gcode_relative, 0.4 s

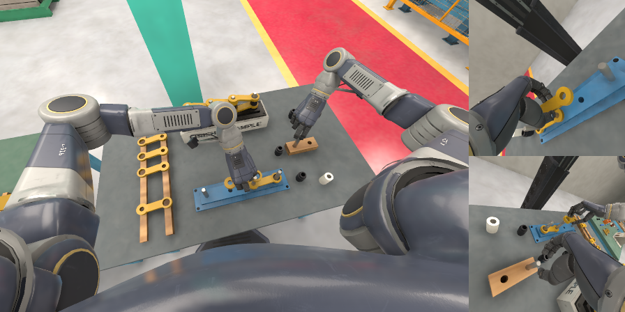R 434 -323 130, 0 1 -100, -70 71 1, 30, tips 15 24 124, 24 69 125, 6 69 125, -10 40 66, -21 39 60. L 290 -69 114, 2 -24 -97, 100 8 0, 22, tips 15 -27 124, 25 -64 125, 6 -64 125, -10 -43 56, -22 -41 51. Base. Head -9 62. Camera 98 -12 659, 46 -7 -89, -16 -99 0

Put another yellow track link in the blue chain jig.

T1 G91 G1 X0.2 Y-0.9 Z-6.7 A0.0 B0.0 C0.0 S30.5
T2 G91 G1 X0.0 Y0.0 Z0.0 A0.0 B0.0 C0.0 S6.8
